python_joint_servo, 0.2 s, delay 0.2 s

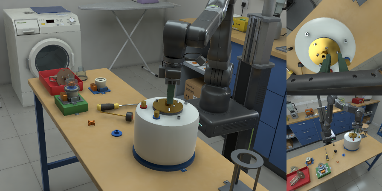R joints -41 30 69 0 81 69, 496 297 238, 0 0 -100, 46 89 0, 19. Torso joints 374. Camera 1012 1150 698, -40 -82 -42, -91 42 5
arm.servo_j([-0.723, 0.531, 1.202, -0.003, 1.405, 1.204])
arm.gripper.move(0.019)
torso.move(0.374)

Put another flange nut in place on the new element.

arm.servo_j([-0.782, 0.570, 1.162, -0.003, 1.407, 0.543])
